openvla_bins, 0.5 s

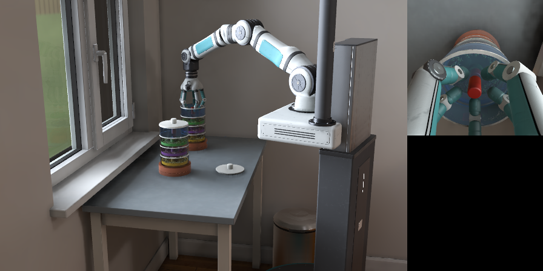R -52 -130 2448, 3 97 24, -44 -20 88, 39, tips 0 -27 146, 26 -8 146, 15 22 145, -17 22 146, -26 -8 146. Base. Camera 713, -1 -96 -26

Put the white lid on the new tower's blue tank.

133 93 107 144 124 141 73 128 123 128 134 127 128 131 133 128 126 132 128 123 126 128 128 128 128
